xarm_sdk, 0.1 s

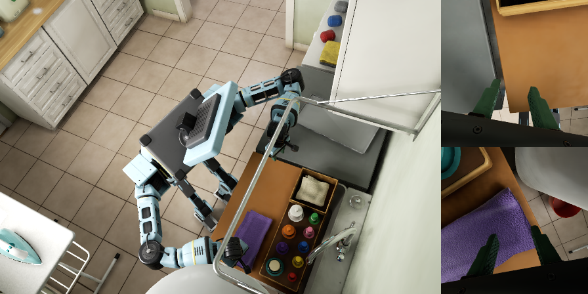R 558 -218 73, -1 2 -100, 3 -100 -2, 50. L 400 243 152, 1 -1 -100, -6 -100 1, 44. Base. Camera 879 -317 1596, -43 25 -87, 71 68 -16
right.set_servo_cartesian([557.9, -218.0, 73.3, -179.1, 0.3, 1.6])
right.set_gripper_position(385)
left.set_servo_cartesian([399.7, 243.3, 152.0, 179.7, -0.6, -3.3])
left.set_gripper_position(337)
base.move(0.0, 0.0, 0.0)

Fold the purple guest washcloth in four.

right.set_servo_cartesian([557.8, -218.6, 66.0, -178.4, 0.3, 8.0])
left.set_servo_cartesian([386.7, 278.1, 153.6, 180.0, -0.2, 5.2])
left.set_gripper_position(360)
base.move(0.0, 0.1, 0.0)
